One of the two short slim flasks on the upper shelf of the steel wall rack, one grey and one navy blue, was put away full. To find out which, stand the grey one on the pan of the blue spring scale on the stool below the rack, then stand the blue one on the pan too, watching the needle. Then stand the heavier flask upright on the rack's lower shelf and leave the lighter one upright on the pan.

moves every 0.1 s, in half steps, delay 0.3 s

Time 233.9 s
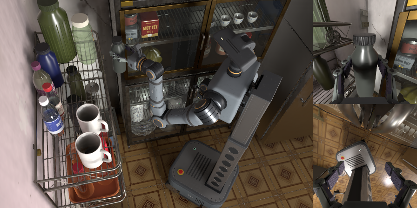C554 R598911539500600500584500555106e664833495 L469749504423507564564500577065e526824456

R500556500e500560500 L502554499e497558500
R500558500e498560501 L503556500e500558500
R502558499e500560500 L504556499e500560500
R502556499e500560500 L504554499e498558501
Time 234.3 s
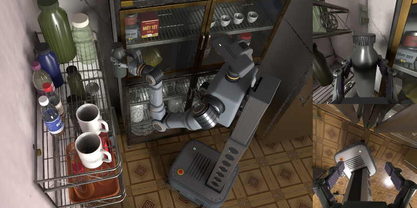C554 R598920539500600500584500555106e664842495 L469758504423508564564500577065e526833456

R502558499e500560500 L503556498e500560500
R502556499e500560500 L502554499e497558500
R502556499e500560500 L502554499e499558498
R502554499e500558500 L502554499e498556501
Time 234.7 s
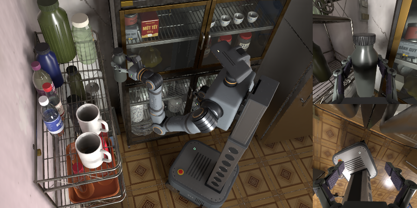C554 R598929539500600500584500555106e663851495 L469767504423508564564500577065e526842456

R503558500e500558500 L504556499e500558500
R503558500e500560500 L504556499e500558500
R503560500e500560503 L504558499e502560499
R500558500e498560501 L503556500e500558500
